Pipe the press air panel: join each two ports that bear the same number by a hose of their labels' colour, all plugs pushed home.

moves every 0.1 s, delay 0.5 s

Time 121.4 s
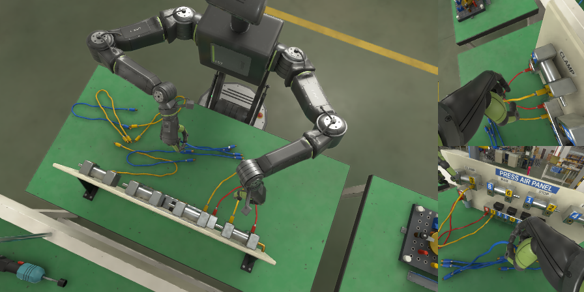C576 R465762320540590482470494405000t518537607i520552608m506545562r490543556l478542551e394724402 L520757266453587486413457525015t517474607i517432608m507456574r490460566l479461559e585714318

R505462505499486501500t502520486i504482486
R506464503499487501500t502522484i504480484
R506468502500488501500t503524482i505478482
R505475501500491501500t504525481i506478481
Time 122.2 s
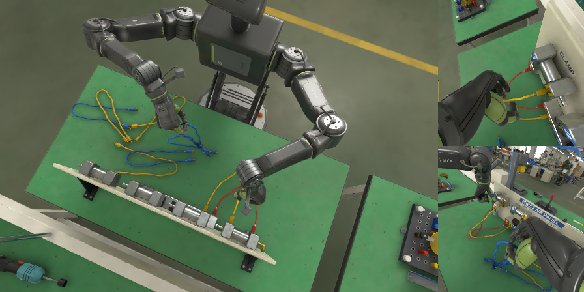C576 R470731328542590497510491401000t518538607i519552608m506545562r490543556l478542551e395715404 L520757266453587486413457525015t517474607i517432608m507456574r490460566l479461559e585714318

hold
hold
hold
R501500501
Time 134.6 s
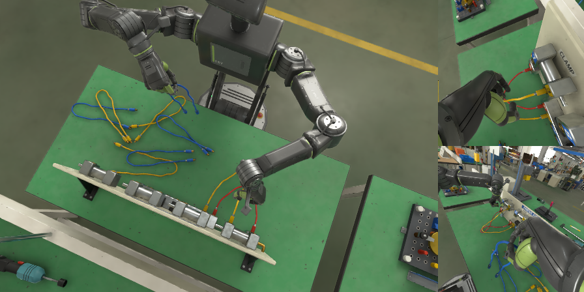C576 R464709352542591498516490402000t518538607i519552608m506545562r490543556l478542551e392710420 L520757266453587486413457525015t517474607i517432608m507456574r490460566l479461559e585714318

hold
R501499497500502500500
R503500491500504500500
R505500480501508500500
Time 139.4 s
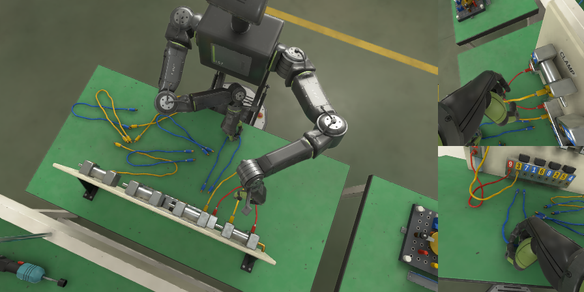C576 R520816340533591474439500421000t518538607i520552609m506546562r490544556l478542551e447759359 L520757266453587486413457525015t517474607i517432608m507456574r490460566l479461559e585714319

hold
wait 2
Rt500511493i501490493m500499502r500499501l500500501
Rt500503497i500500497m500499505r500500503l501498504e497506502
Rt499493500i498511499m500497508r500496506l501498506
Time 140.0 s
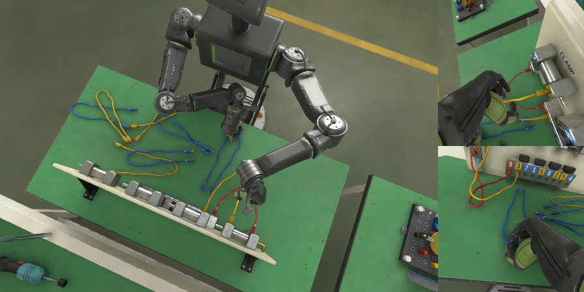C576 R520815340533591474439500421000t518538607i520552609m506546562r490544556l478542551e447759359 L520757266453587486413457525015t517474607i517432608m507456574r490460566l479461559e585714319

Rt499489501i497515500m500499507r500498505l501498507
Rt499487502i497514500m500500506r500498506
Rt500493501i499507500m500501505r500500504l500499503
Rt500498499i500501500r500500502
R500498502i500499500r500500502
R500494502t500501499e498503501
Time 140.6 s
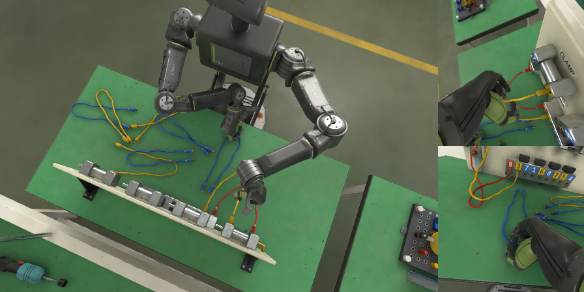C576 R520815340533591474439500421001t518535606i519558607m506543569r490541560l479540555e446760360 L520757266453587486413457525015t517474607i517432608m507456574r490460566l479461559e585714319

R499488502r500500501e495504502
R493477503503500499500e488501504
R486467506506500499500e482485501
R476470511502500500500e478468499
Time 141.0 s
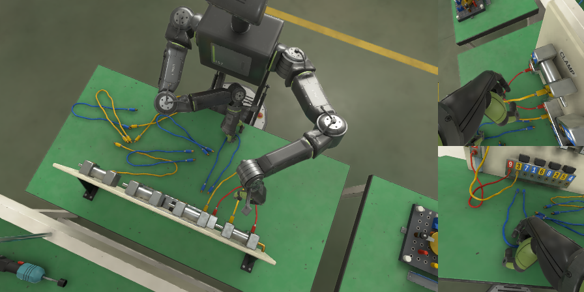C576 R520815340533591474439500421015t518525607i517568608m506544574r490540565l478539559e447760360 L520757266453587486413457525015t517474607i517432608m507456574r490460566l479461559e585714319

R469479514497500501500e476460500
R473488513496500501500e481468502
R483495509e488484503
R492499505499500500500e494493502
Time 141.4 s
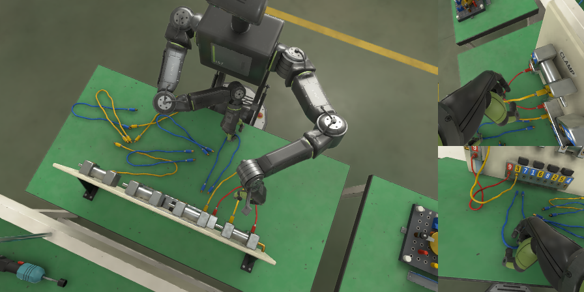C576 R518808341534591478439503421015t518526607i517568608m506544574r490540566l478539560e442759361 L520757266453587486413457525015t517474607i517432608m507456574r490460566l479461559e585714319

hold
hold
hold
R500499501 B500501500
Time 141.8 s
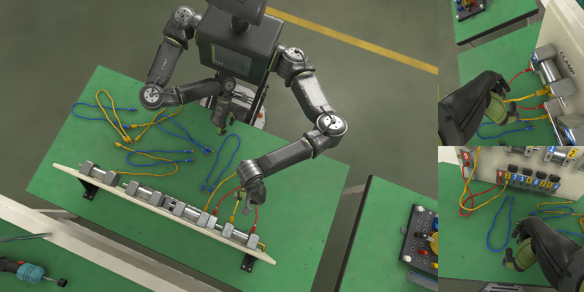C576 R507800346533591475439500421014t518526607i517568608m506544574r490540566l478539560e434746361 L520757266453587486413457525015t517474607i517432608m507456574r490460566l479461559e585714319

B500507500
B500518500
B500532500
B500542500
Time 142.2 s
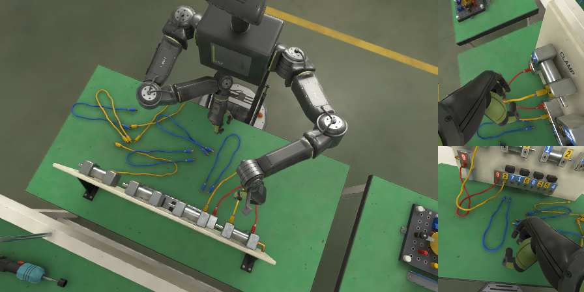C576 R506800346533591475439500421014t518526607i517568608m506544574r490540566l478539560e434746361 L520757266453587486413457525015t517474607i517432608m507456574r490460566l479461559e585714319

B500549500
B500552500
B500550500
B500543500
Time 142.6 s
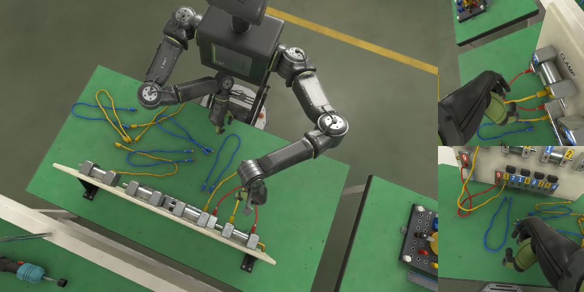C576 R509800345534591474439500421014t518526607i517568608m506544574r490540566l478539560e441746359 L523757265453587486413458525015t517474607i517432608m507456574r490460566l479461559e592714316

B500534500
B500523500
B500510500
hold
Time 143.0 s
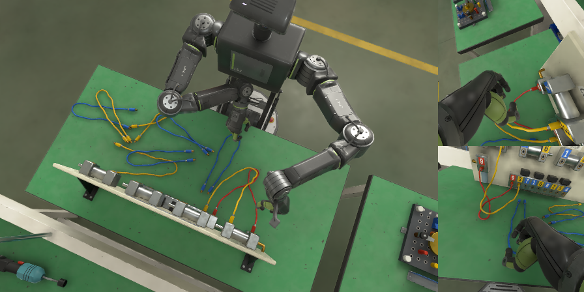C576 R531801336533591475439500421014t518526607i517568608m506544574r490540566l478539560e461746350 L545757255453587486413457525015t517474607i517432608m507456574r490460566l479461559e612714307

hold
hold
hold
hold
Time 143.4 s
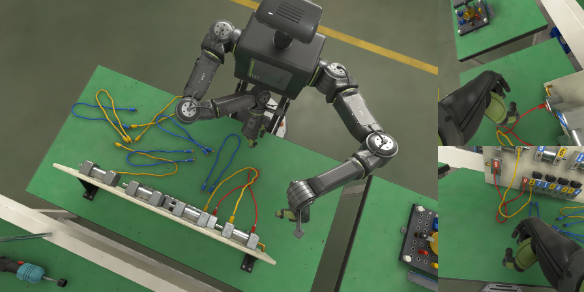C576 R543800331533591475439500421014t518526607i517568608m506544574r490540566l478539560e470746346 L557757250452587486413457525015t517474607i517432608m507456574r490460566l479461559e621714303

hold
hold
hold
R492498496501501500500 L499498502
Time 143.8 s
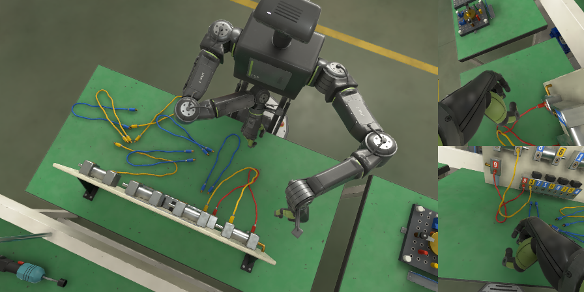C576 R541800331533591474439500421014t518526607i517568608m506544574r490540566l478539560e470746346 L555757251453587486413457525015t517474607i517432608m507456574r490460566l479461559e621714303

R484498490503503499500
R476497484507510497500 L500499501
R471497480512517496500
R466496476515521495500
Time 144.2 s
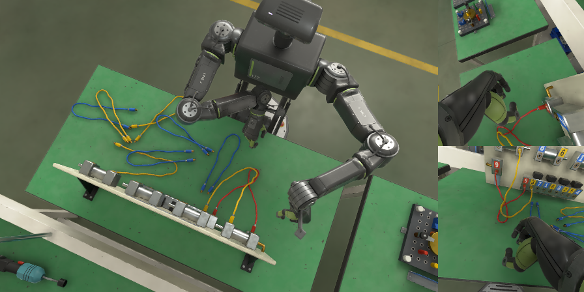C576 R542800331533591475439500421014t518526607i517568608m506544574r490540566l478539560e470746346 L556757250453587486413457525015t517474607i517432608m507456574r490460566l479461559e621714303

R463496474515523493500
R461496473513525492500
R459497472511526493500
R457497470507527494500
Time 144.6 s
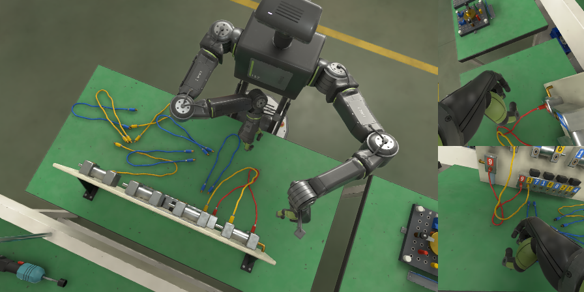C576 R535800326533592478431508428014t518526607i517568608m506544574r490540566l478539560e461744351 L556757250453587486413457525015t517474607i517432608m507456574r490460566l479461559e621714303

R456497469503528496500
R456498469499528500500
R457499469496528504500
R459500470494527508500
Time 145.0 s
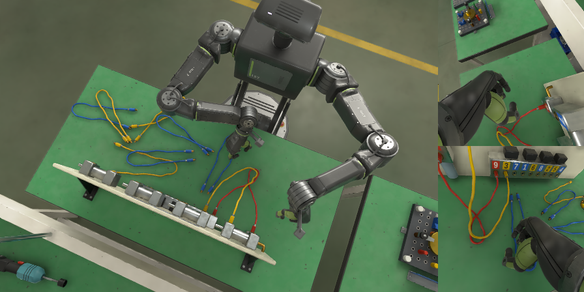C576 R519799314537592486413529460014t518526607i517568608m506544574r490540566l478539560e451744357 L556757250453587486413457525015t517474607i517432608m507456574r490460566l479461559e622714303

R463502470493526512500
R473509474493525515500
R486518479494523517500e536502475
R504523483495521518500e549507472
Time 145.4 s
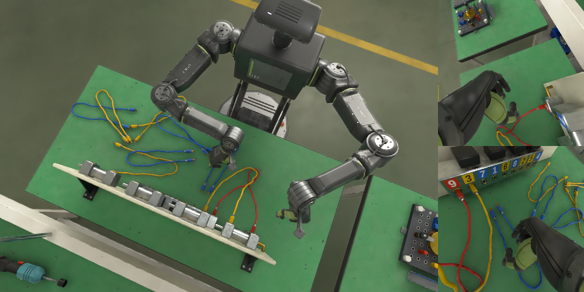C576 R499798300532591474406533500014t518526607i517568608m506544574r490540566l478539560e449744359 L556757250453587486413457525015t517474607i517432608m507456574r490460566l479461559e622714303

R518521487496518517500
R522515493498512511500
R517510496499506506500e532516491
R507504499
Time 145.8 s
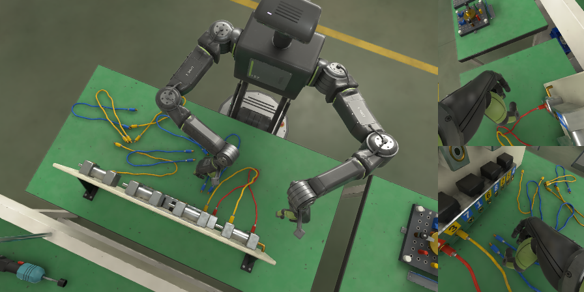C576 R484802287503591459408518534014t518526607i517568608m506544574r490540566l478539560e459744351 L556757250453587486413457525015t517474607i517432608m507456574r490460566l479461559e622714303

R502501501t499500500
R499499501500500500500
R500499501
hold
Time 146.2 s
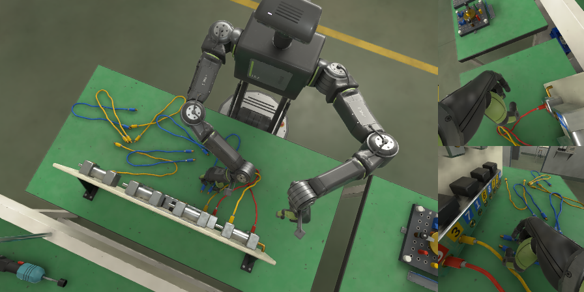C576 R490810282474587458416501554014t518526607i517568608m506544574r490540566l478539560e479750343 L557757250453587486413457525015t517474607i517432608m507456574r490460566l479461559e622714303

Rt500499500
hold
R498501501500502500500
R496506501499504500500
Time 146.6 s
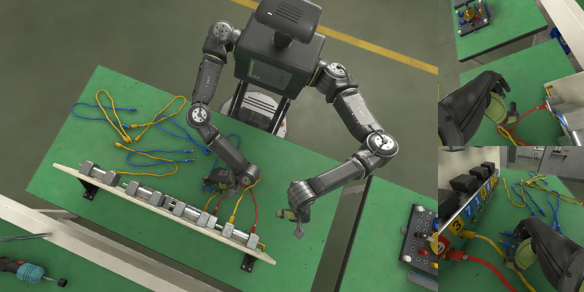C576 R490811281473587458416500555014t517527606i517568608m506544574r490540566l478539560e480751343 L556757251453587486413457525015t517474607i517432608m507456574r490460566l479461559e621714303

R496510500499504500500t500499500
R497511500500503500500
R500510500e507512501
R503507500e507513501
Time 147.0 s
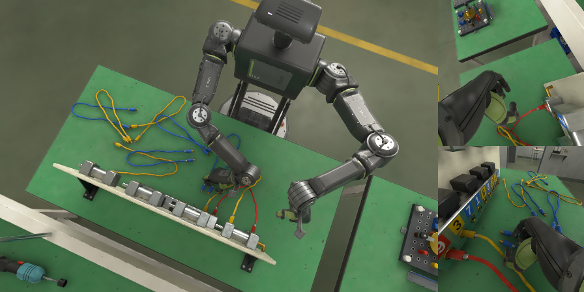C576 R491811281473587458416500555014t517527606i517568608m506544574r490540566l478539560e480752343 L556757250453587486413457525015t517474607i517432608m507456574r490460566l479461559e622714303

R503505500t498499501e507509500
R502504500
hold
Rt497499501
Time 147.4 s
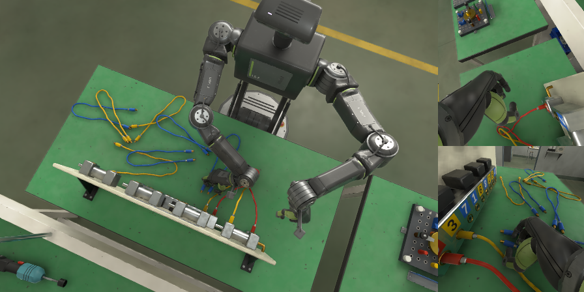C576 R489815281470587460419500559015t518526606i517568608m506544574r490540566l478539560e482755343 L556757250453587486413457525015t517474607i517432608m507456574r490460566l479461559e622714303

hold
R500502501t496499500
R501500500t496499500
R503500499i500499500
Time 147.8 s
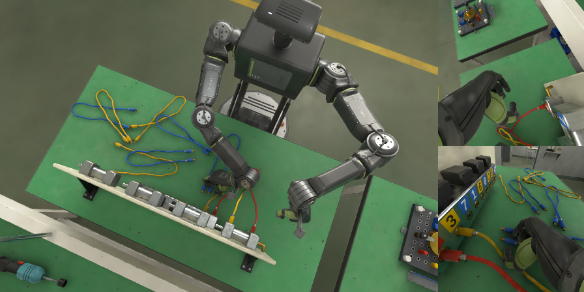C576 R490816280470586460420500560014t519526606i517568608m506544575r490540566l478539560e484757343 L556757251453587486413457525015t517474607i517432608m507456574r490460566l479461559e621714303

R505502498
R505505498t497498501
R506507499
R505507500
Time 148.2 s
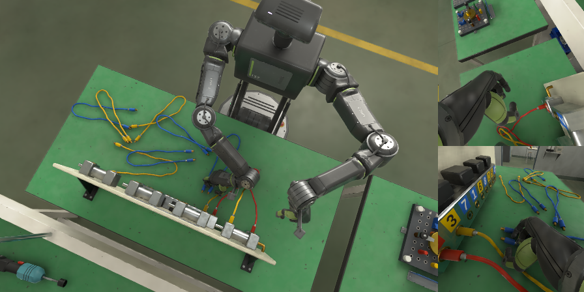C576 R490816280470586460420500560014t518527606i517568608m506544575r490540566l478539560e484757343 L556757251453587486413457525015t517474607i517432608m507456574r490460566l479461559e621714303

hold
Rt495496501
hold
Rl501501500
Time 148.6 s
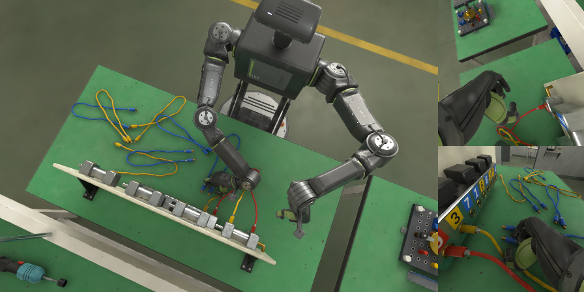C576 R491817279470586460420500560013t518527606i517567608m506544575r490540566l478539560e487757343 L556757250453587486413457525015t517474607i517432608m507456574r490460566l479461559e622714303

R502505502t498502501i501495500l501500500
R502505504500498500500t499502500
R502506505t499502500i499500500
Rt498502501i499502500
hold
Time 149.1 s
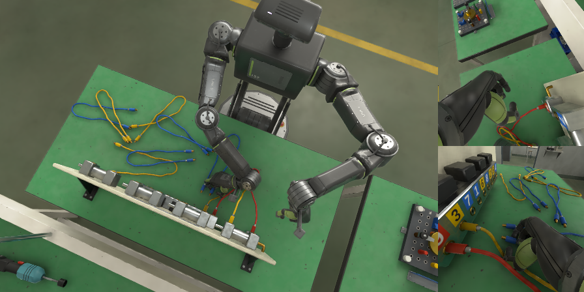C576 R492817279471587460420501560013t518528606i517567608m506544575r490540566l478539560e487758343 L556757251453587486413457525015t517474607i517432608m507456574r490460566l479461559e621714303

Rt497502501i500501500
R501505503t497502501
hold
Rt497501501
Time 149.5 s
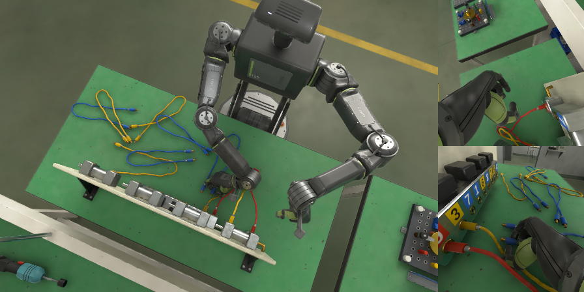C576 R492817279471587459419501558008t520531605i518565608m506544574r490540566l480539559e486758343 L556757250453587486413457525015t517474607i517432608m507456574r490460566l479461559e622714303

hold
Rt497501500
hold
Rt497499499i500497499m500500499
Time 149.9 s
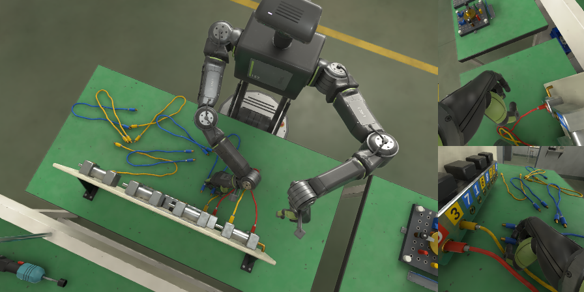C576 R492817279471587459419501558005t520535606i518566608m506544574r490540566l480539559e486758343 L556757251453587486413457525015t517474607i517432608m507456574r490460566l479461559e622714303

Rt499506496i502489495m500500497r500500498l499501498
Rt500514492i504482491r500500497l500500497
Rt501520488i504479488m500500497r500500497
Rm500500497r500500497l500500498
Rt501521487m500500497r500500497l500500498
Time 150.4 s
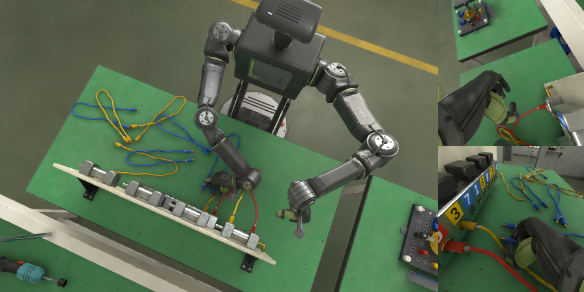C576 R492817279471587459419501558003t520536605i518566608m506544574r490540566l480539559e486758343 L556757251453587486413457525015t517474607i517432608m507456574r490460566l479461559e621714303

Ri502480487m500500497r500500497l500501498
Rt501520487m500500497r500500497l500501498
Rm500500497l500501498
R500501501
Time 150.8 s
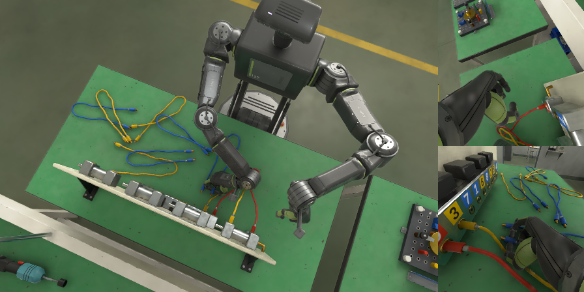C576 R492818279472587459419501558000t520538604i522561606m506544571r490540563l479539556e486758343 L556757251453587486413457525015t517474607i517432608m507456574r490460566l479461559e621714303

R499498500t500520487m500500497r500501498l500501498
R500494502
R501489504499500499500
R502482507496498494500t501520486i504479487m500501499r499501499l500501499
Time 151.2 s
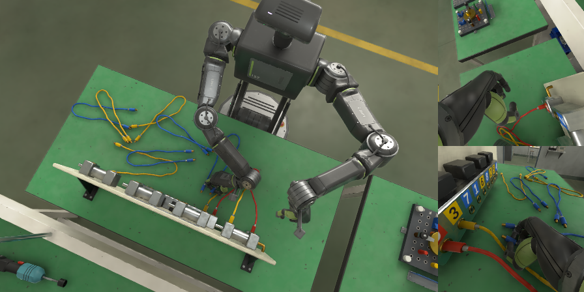C576 R492818279472587459419501558000t521539604i519561606m506544567r490540559l479540554e486758343 L556757251453587486413457525015t517474607i517432608m507456574r490460566l479461559e621714303

R501476509493496488500
R499474513491494482500e451479514
R497477518490492479500t502521486r500502499
R492484519490492478500
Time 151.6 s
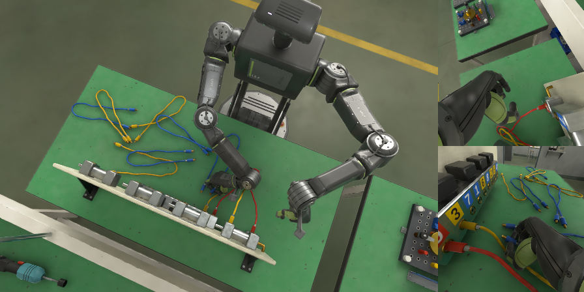C576 R492816279472587459419501558000t520539605i518561606m506544563r491541557l479541551e485756343 L556757250453587486413457525015t517474607i517432608m507456574r490460566l479461559e621714303

R487492516491492477500
R482497503492492477500
R480499488492492477500
R481500481493493479500
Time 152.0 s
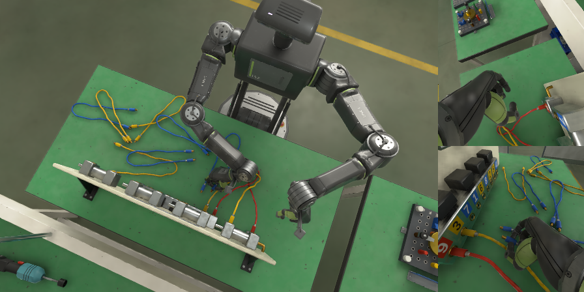C576 R494807283493585448417524551000t519539605i519561607m506545563r490541556l478542551e465750349 L556757250453587486413457525015t517474607i517432608m507456574r490460566l479461559e622714303

R482499481495493481500
R487499485496495487500
R491500491497498493500
R495500495
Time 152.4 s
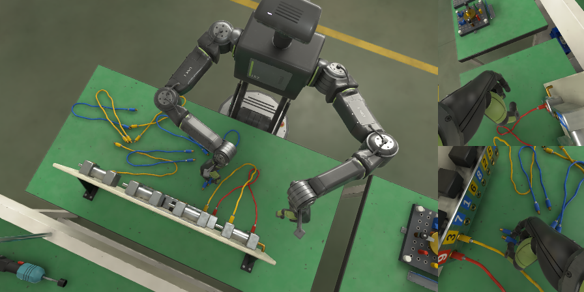C576 R489804285527574438426557536000t519539605i519561607m506545563r490543556l478542551e446752363 L556757251453587486413457525015t517474607i517432608m507456574r490460566l479461559e622714303

R498500498
hold
R500499500
hold
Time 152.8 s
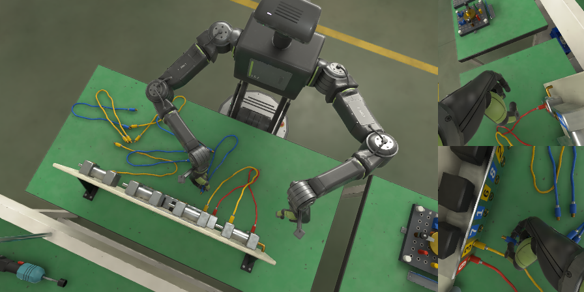C576 R483804278548561437439575526000t519539605i519561607m506545563r490543556l478542551e442755369 L556757250453587486413457525015t517474607i517432608m507456574r490460566l479461559e622714303

hold
hold
hold
hold
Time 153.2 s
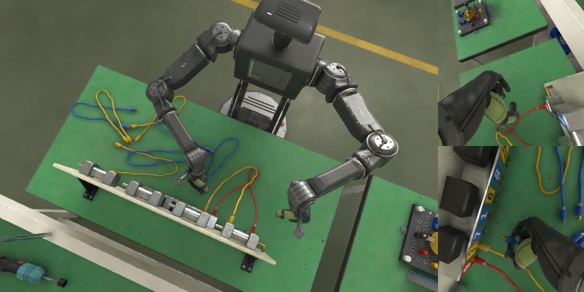C576 R482804276549559436440576525000t519539605i519561607m506545563r490543556l478542551e442756369 L556757251453587486413457525015t517474607i517432608m507456574r490460566l479461559e622714303

R497499493501499499500
R495500485501498498500
R494499482501498497500
R493499484501498498500
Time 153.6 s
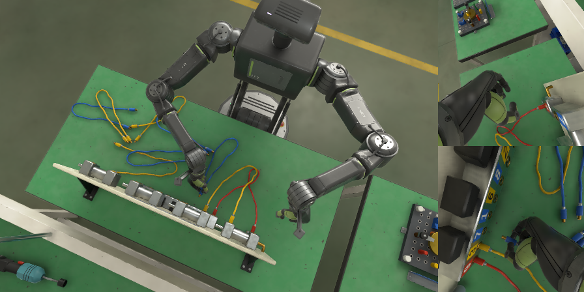C576 R482804276549560436440576525000t519539605i519561607m506545563r490543556l478542551e442756368 L556757251453587486413457525015t517474607i517432608m507456574r490460566l479461559e622714303

R494498487
R495498490
R496498492
R496499493
